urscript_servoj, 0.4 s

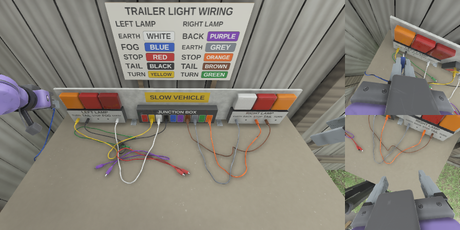R joints 150 102 68 121 -26 -134 43, 376 -406 302, 32 21 -93, 55 -84 0, 80. L joints 126 90 69 119 -86 -86 70, 529 436 253, 65 16 -74, 24 -97 0, 11. Torso joints 744. Base. Head 0 46. Camera 130 1 621, 69 1 -72, 1 -100 0
servoj([2.6214, 1.7798, 1.1947, 2.1138, -0.4457, -2.3389, 0.7586]) # right
rq_move(38) # right
servoj([2.2065, 1.5780, 1.2025, 2.0774, -1.5076, -1.5081, 1.2149]) # left
rq_move(225) # left
set_torso([0.744])
set_base([0.000, 0.000, 0.0000])
set_head([0.0081, 0.8090])

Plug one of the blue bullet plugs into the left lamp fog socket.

servoj([2.0156, 1.3416, 1.0285, 1.9975, -1.6323, -1.1766, 1.1654]) # left
rq_move(254) # left
set_base([0.000, 0.000, 0.0001])
